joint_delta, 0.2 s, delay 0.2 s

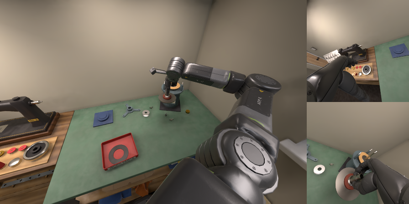R joints 104 91 -97 116 -123 85 -106, 391 -511 265, 0 0 -100, 65 -76 0, 15, tips 15 30 124, 24 59 125, 5 61 126, -10 43 55, -22 42 51. L joints 111 38 -85 95 -104 86 -123, 530 146 418, 0 0 -100, -100 0 0, 96, tips 15 12 123, 21 -106 124, 4 -106 125, -13 -107 122, -28 -104 102. Torso joints 350. Base. Head -44 40. Camera 57 -62 651, 54 -53 -65, -69 -72 1

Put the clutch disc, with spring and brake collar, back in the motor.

R547443577329538563376485t502526491i498489496m500486493r500499500l500500500 L500501500501500500500500 B500500500
